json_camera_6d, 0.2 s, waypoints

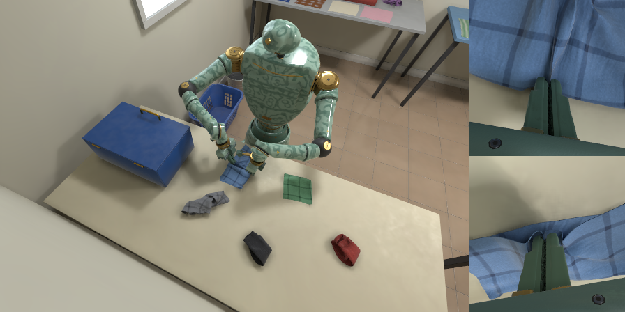R -9 28 1116, 33 67 66, 48 -72 50, 2. L 85 77 1086, -14 49 86, 48 -73 49, 2. Base. Camera 960, 1 -56 -83
{"right": {"position": [-0.009, 0.028, 1.116], "rotation": [-0.814, -0.155, 0.560, 0.481, -0.722, 0.498], "gripper": 0.002}, "left": {"position": [0.085, 0.077, 1.086], "rotation": [-0.865, -0.485, 0.133, 0.482, -0.726, 0.491], "gripper": 0.002}, "base": [0.000, 0.000, 0.000]}

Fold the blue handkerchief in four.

{"right": {"position": [-0.010, 0.014, 1.092], "rotation": [-0.820, -0.150, 0.553, 0.474, -0.719, 0.508], "gripper": 0.003}, "left": {"position": [0.086, 0.061, 1.063], "rotation": [-0.868, -0.480, 0.129, 0.476, -0.729, 0.493], "gripper": 0.003}, "base": [0.000, 0.000, 0.000]}
